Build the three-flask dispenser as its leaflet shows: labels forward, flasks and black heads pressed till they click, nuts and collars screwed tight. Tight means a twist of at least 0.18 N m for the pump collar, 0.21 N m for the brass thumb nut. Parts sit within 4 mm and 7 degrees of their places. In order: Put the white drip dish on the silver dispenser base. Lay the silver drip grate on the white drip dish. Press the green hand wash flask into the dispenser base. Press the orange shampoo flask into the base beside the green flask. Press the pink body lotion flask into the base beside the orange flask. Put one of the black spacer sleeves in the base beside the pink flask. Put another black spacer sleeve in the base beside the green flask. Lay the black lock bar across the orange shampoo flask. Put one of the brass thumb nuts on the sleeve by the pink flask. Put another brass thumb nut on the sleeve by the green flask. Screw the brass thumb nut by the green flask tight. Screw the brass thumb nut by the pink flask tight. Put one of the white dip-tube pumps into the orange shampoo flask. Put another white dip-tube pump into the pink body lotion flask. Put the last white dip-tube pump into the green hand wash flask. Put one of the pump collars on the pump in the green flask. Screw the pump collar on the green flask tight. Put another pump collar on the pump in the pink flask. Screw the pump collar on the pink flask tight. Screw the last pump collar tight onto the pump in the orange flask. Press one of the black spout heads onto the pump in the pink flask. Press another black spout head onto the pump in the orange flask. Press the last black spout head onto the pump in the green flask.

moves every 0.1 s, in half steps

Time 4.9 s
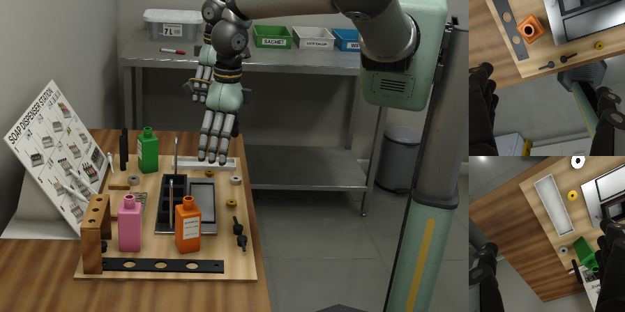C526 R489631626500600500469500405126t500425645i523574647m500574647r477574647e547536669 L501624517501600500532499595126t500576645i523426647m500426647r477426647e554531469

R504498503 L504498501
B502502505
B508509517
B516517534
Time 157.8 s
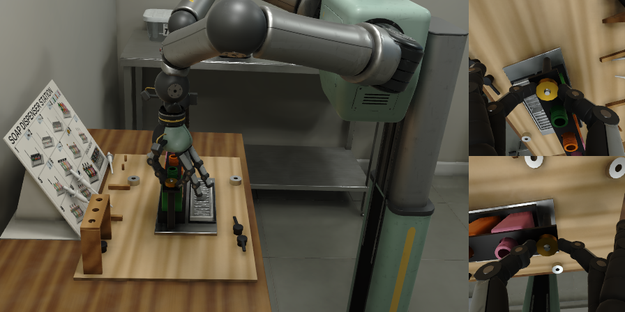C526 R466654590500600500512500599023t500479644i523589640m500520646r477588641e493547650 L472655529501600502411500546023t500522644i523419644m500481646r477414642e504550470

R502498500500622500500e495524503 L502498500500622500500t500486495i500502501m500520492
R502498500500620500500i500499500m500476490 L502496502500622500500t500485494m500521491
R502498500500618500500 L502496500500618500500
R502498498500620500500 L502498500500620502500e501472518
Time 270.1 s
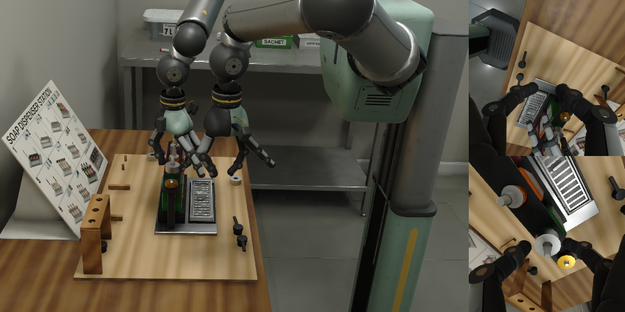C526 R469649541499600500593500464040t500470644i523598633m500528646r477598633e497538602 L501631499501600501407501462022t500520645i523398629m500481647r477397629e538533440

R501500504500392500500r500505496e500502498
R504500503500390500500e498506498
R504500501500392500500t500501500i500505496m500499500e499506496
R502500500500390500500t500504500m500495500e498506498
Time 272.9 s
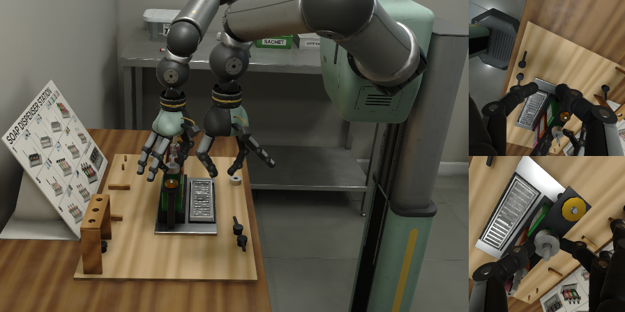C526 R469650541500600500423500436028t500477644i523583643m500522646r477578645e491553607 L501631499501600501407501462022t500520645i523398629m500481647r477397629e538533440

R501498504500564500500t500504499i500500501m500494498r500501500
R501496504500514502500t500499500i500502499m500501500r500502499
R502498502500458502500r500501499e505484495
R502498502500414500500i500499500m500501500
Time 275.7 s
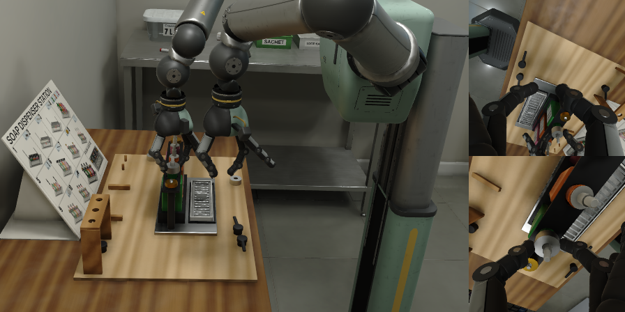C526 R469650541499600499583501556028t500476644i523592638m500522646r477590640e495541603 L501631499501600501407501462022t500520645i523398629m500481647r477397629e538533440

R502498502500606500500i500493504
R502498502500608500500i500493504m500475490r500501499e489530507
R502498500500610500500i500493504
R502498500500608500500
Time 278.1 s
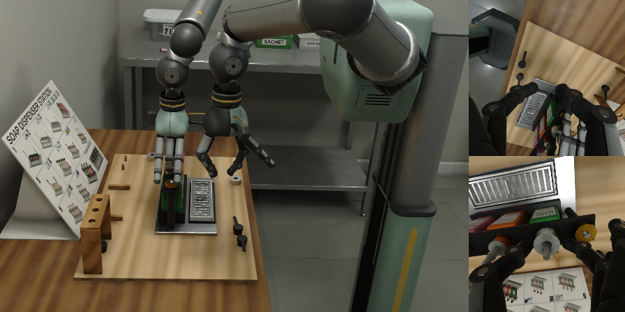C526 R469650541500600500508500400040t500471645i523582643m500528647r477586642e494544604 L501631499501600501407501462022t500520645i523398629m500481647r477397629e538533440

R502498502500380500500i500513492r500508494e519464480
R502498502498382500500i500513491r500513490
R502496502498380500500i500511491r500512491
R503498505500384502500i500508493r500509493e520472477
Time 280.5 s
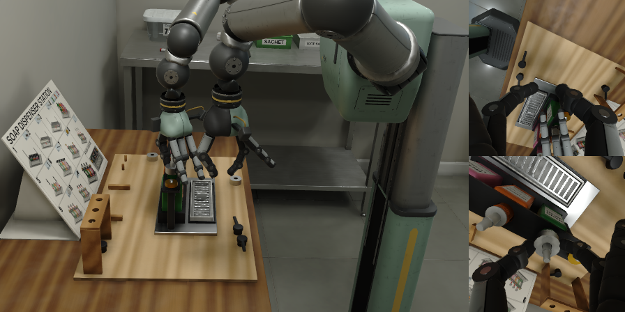C526 R469651541500600500555500416028t500476644i523589640m500522646r477586642e491553608 L501631499501600501407501462022t500520645i523398629m500481647r477397629e538533440

R502500502500618500500e498514500
R502498502500614502500e500504498
R502498502500614502500e498508498
R502498502500614500500e501500496
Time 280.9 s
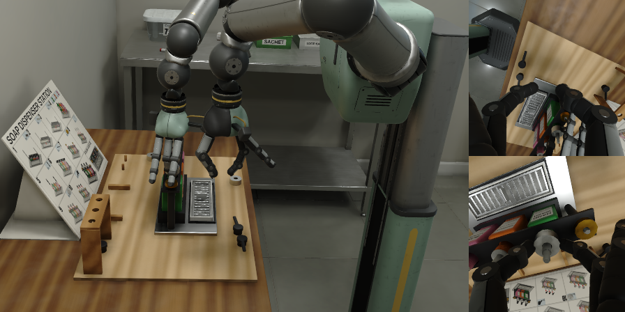C526 R469651541499600500471500404028t500476644i523589640m500522646r477587642e490556608 L501631499501600501407501462022t500520645i523398629m500481647r477397629e538533440

R502500502498614500500e500502498
R502500502500612500500e500504498
R502498502500594500500t500509497m500485495r500501499
R502498502500552500500t500502500m500497500r500501500
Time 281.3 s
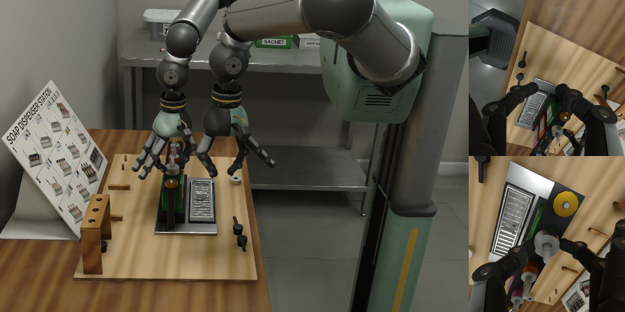C526 R469651541499600500411500454028t500476644i523589640m500522646r477586642e490556608 L501631499501600501407501462022t500520645i523398629m500481647r477397629e538533440

R502496502498498500500t500499500m500501500r500501500
R502496502500438500500e505478493
R502498502500398500500t500500499m500501499
R504498503500380500500t500500499
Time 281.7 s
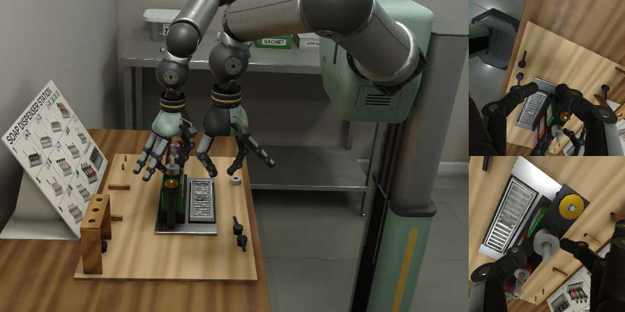C526 R469651541500600500432500426032t500474644i523589640m500524646r477586642e491553607 L501631499501600501407501462022t500520645i523398629m500481647r477397629e538533440

R504498503500380500500t500497500i500501499m500504500r500502499e510468487
R502496502500382502500t500496500
R502496502500380500500t500497500i500503498r500504497e514462484
R501498504500380500500i500509494r500508495
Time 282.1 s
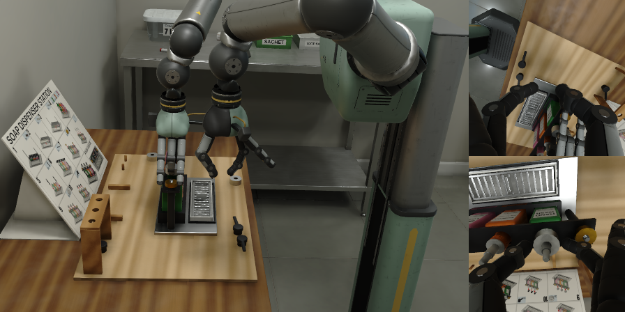C526 R469650541500600500516500401039t500471644i523587641m500527646r477587641e493546605 L501631499501600501407501462022t500520645i523398629m500481647r477397629e538533440

R502498502500382500500i500508495r500508494
R504498503500382500500t500499501i500510492r500510493e517468478
R502496502500380500500i500508493r500509493
R502498502500380500500i500507494r500507494
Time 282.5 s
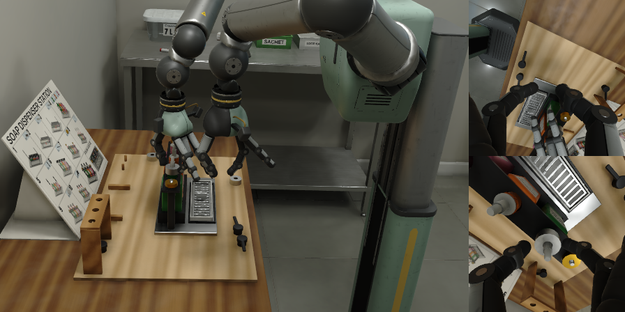C526 R469650541499600500587500451040t500470645i523598633m500528646r477598633e497538601 L501631499501600501407501462022t500520645i523398629m500481647r477397629e538533440

R502500502500382500500i500505496
R504500503498386500500r500502498
R504500503498386500500t500503500m500499501e505494493
R502500502500388502500t500505500m500496501e498506498
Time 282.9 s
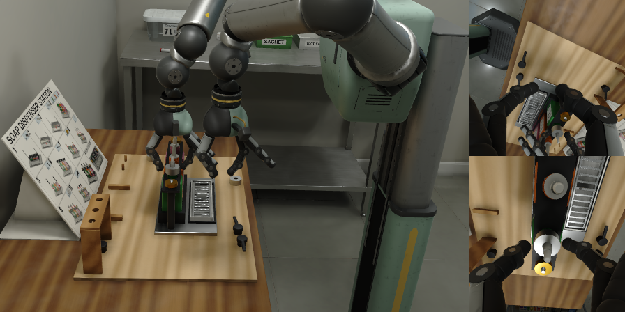C526 R469651541500600500594500535040t500470645i523603629m500528646r477600632e500534598 L501631499501600501407501462022t500520645i523398629m500481647r477397629e538533440

R502502502500398500500t500505500
R502500502500440500500t500503500m500498500e501502496
R502498502500480500500t500505499i500499501m500492498r500502498
Rt500511497i500496503m500483495r500499501
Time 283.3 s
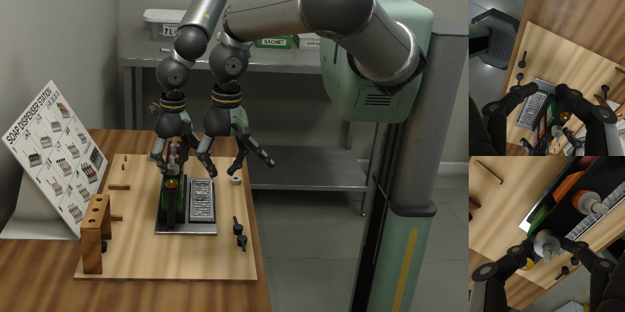C526 R469651541500600500566500575032t500474645i523603629m500524647r477600631e500534597 L501631499501600501407501462022t500520645i523398629m500481647r477397629e538533440

Rt500516494i500493506m500476490r500496503
R502498502500512502500i500494505m500476490r500494505e493512505
R502498500500554502500t500516494i500494505m500476490r500493505e472546528
R502498502500598500500t500516495i500494505m500476491r500493505
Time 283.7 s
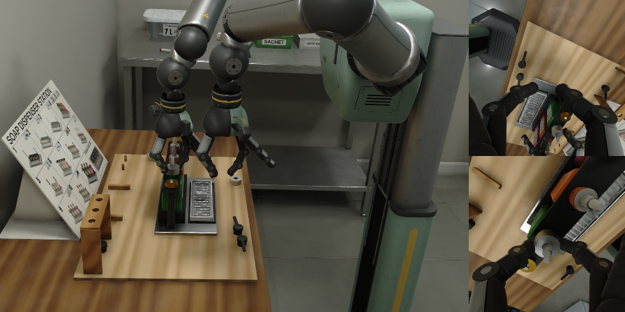C526 R469651541499600500578501563028t500476644i523596635m500522646r477594636e497538600 L501631499501600501407501462022t500520645i523398629m500481647r477397629e538533440

R502498502498618500500i500494504r500494504
R502498502500622500500r500494504
R502498502500620500500i500496502r500495503
R502498500500620500500i500495503m500475490r500496502
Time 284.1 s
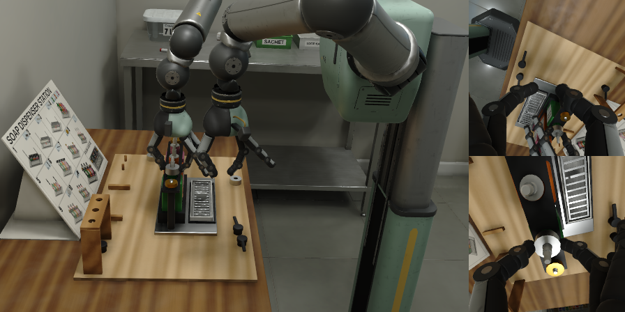C526 R469651541500600500598500479028t500477644i523589640m500522646r477587641e493547605 L501631499501600501407501462022t500520645i523398629m500481647r477397629e538533440

R502498502500616500500t500515495i500494503m500476491e493524505
R502498502500614500500t500514495i500494503m500477491r500497501
R502498500500616500500i500495502m500478492r500496502
R502500500500618500500t500513496i500495502r500496502e493528505
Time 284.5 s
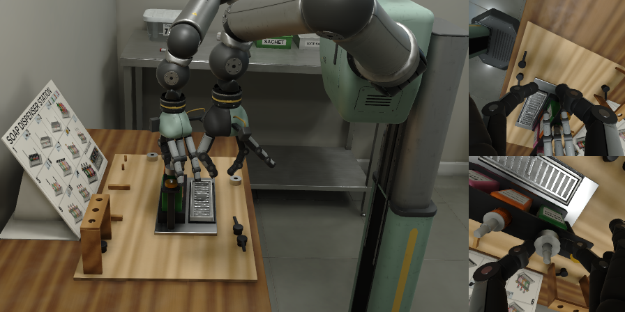C526 R469651541500600500546500411028t500477644i523582643m500522647r477583643e491554607 L501631499501600501407501462022t500520645i523398629m500481647r477397629e538533440

R502498502500616500500i500496502r500496502e496520499
R502498502500614500500e498510500
R502500502500614500500e500502500
R502498502500612502500t500513496m500480493r500498501e503494496
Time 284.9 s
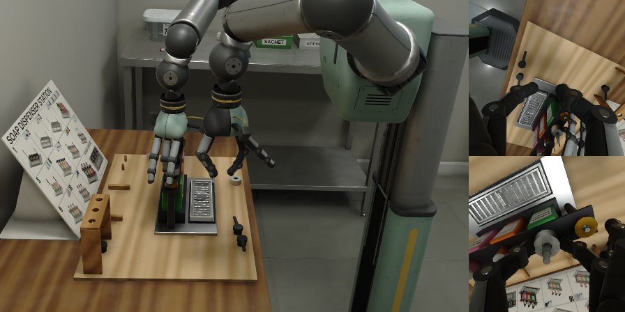C526 R469651541500600500464500407028t500476645i523578645m500522646r477579645e490556608 L501631499501600501407501462022t500520645i523398629m500481647r477397629e538533440

R502498502500616502500
R502498502500616500500t500511497m500484495r500499500e496524501
R500498502498580500500t500504499m500493498
R502496502t500499500m500500501r500501499e502490498
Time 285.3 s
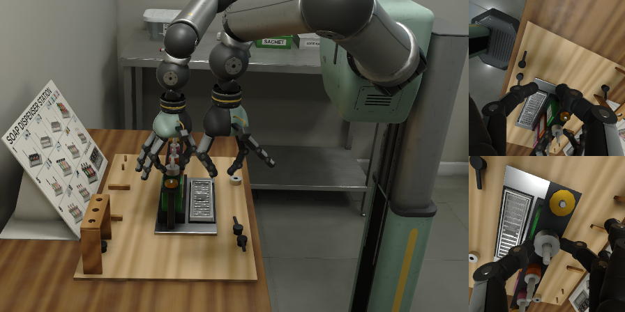C526 R469651541500600500409500458029t500476645i523578645m500522647r477577645e490559609 L501631499501600501407501462022t500520645i523398629m500481647r477397629e538533440

R502496502500466500500m500501500e508466489
R502498502500412500500r500501500
R502498502500388500500t500500499m500501499
R501498504500386500500t500499500m500502500
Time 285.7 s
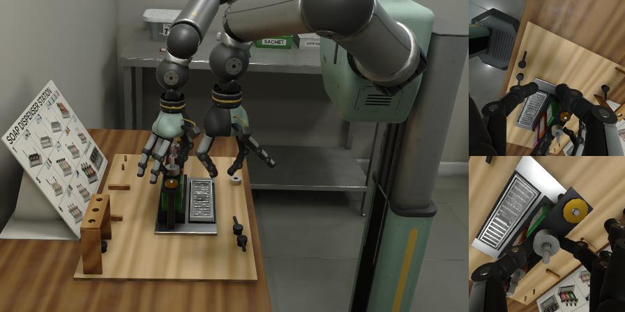C526 R469651541500600500441500419033t500474645i523578645m500524647r477579645e491552607 L501631499501600501407501462022t500520645i523398629m500481647r477397629e538533440

R502496502500384500500t500496500i500506497m500505500r500505497
R504496503500384500500t500495500i500514492m500504500r500514492
R504496503500380502500t500497500i500516490r500516491e512468484
R504498503500380500500i500513491r500515490
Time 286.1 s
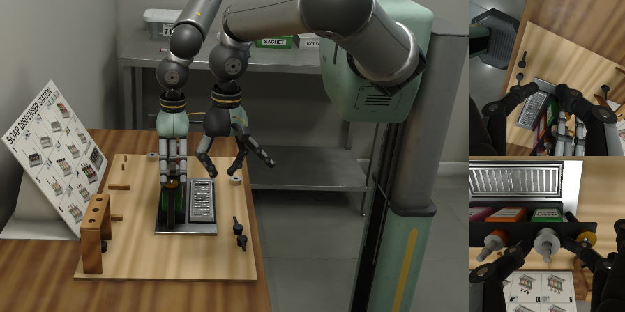C526 R469651541499600500525500403040t500470645i523589639m500528647r477591638e493545605 L501631499501600501407501462022t500520645i523398629m500481647r477397629e538533440

R504498503500382500500i500510493r500510492e515470480
R502498502500382500500i500507495r500504496
R500498502500380500500i500505496r500507494e520468477
R502500502500382500500i500504497
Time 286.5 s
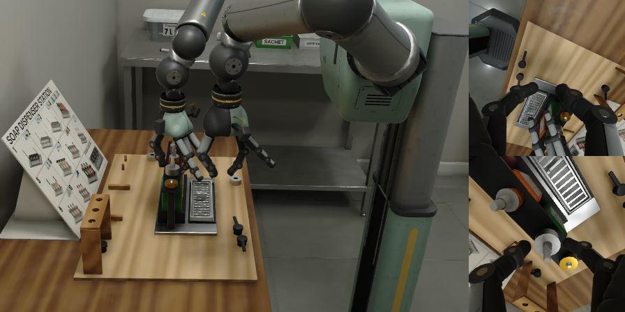C526 R469651541500600500591500459041t500470645i523600631m500528647r477598634e497538600 L501631499501600501407501462022t500520645i523398629m500481647r477397629e538533440

R503498505498384500500
R504500503498386500500r500502498e512484486
R502500502500388500500e505496491
R502500502500386502500e499504496
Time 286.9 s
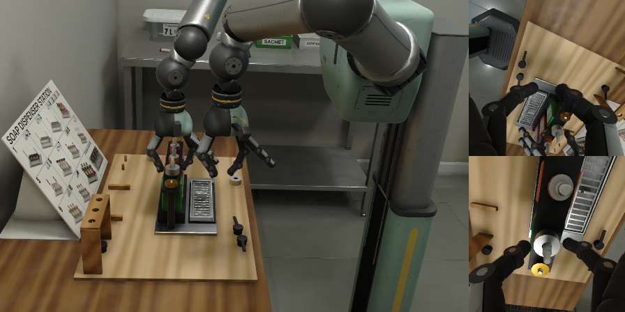C526 R469651541500600500590500543041t500470645i523603629m500528647r477603629e500534597 L501631499501600501407501462022t500520645i523398629m500481647r477397629e538533440

R502500502500412500500e498506500
R502500502500460500500
hold
hold
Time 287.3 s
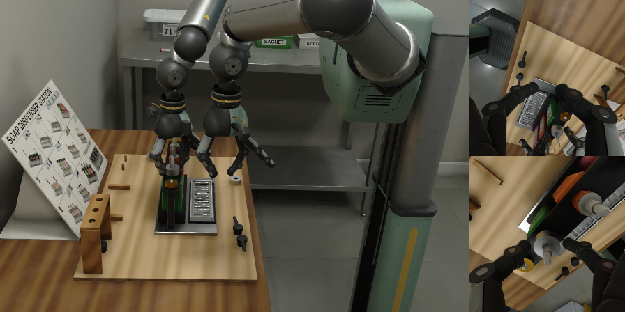C526 R469651541500600500567500575041t500470645i523603629m500528647r477603629e500535598 L501631499501600501407501462022t500520645i523398629m500481647r477397629e538533440

hold
Rt500503500m500496500
Rt500507500m500493500e493510503
Rt500510500
Rt500505500m500495500
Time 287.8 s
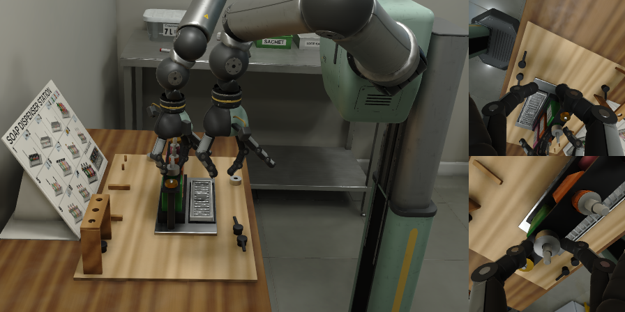C526 R469651541500600500567500574032t500475645i523603629m500524647r477603629e499535598 L501631499501600501407501462022t500520645i523398629m500481647r477397629e538533440

Rt500506498m500488496r500499501
Rt500521491i500497503m500466484r500495504
Rt500534482i500494505m500450467r500494505
Rt500538478i500492506m500447461r500494505
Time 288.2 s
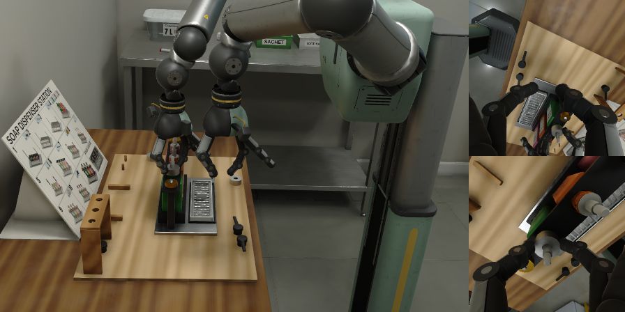C526 R469652541500600500567500574027t500477644i523599633m500522646r477598633e499535598 L501631499501600501407501462022t500520645i523398629m500481647r477397629e538533440

Rt500538478i500494505m500447461r500494505
Rt500537479i500494505r500494505e495510503
R504496499500498500500i500493505r500493505
Ri500495504r500493504e491516505
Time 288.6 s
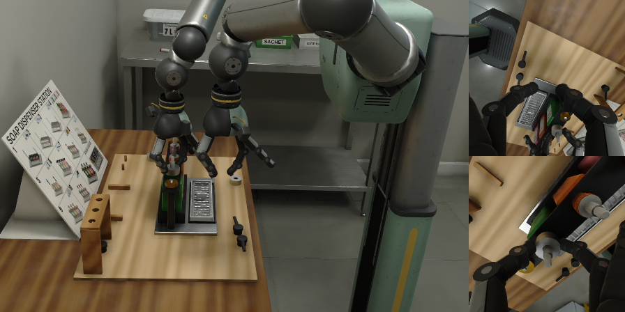C526 R468652541499600500566500575026t500478644i523591639m500522646r477591639e498536599 L501631499501600501407501462022t500520645i523398629m500481647r477397629e538533440

R506496499498514500500
R506498499498540500500t500536480i500497502r500495503e484528516
R506498499500556500500i500498501r500493504
R506498499500562500500
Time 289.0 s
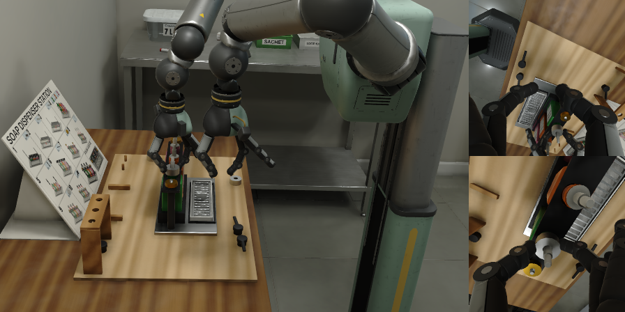C526 R468652542499600500586500551026t500478644i523587641m500522646r477583643e495541602 L501631499501600501407501462022t500520645i523398629m500481647r477397629e538533440

R504498499500564500500i500498501r500496502
R505498497498564500500i500497502r500498501
R505498497498564500500
R503498496498564500500
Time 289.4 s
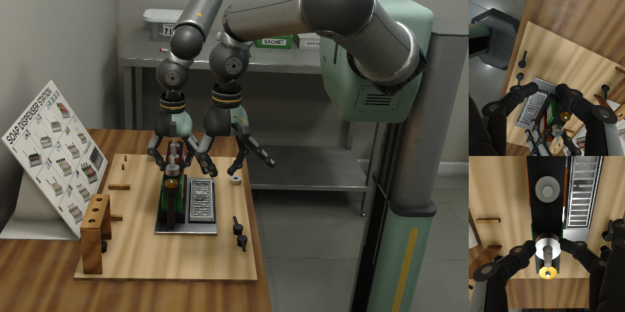C526 R469652542499600500600501507026t500478643i523585642m500522646r477580644e493545605 L501631499501600501407501462022t500520645i523398629m500481647r477397629e538533440

R503498496500564500500
R501498496500566500500i500501499r500499500e496516499
R501498496498566500500
R501496496498566500500
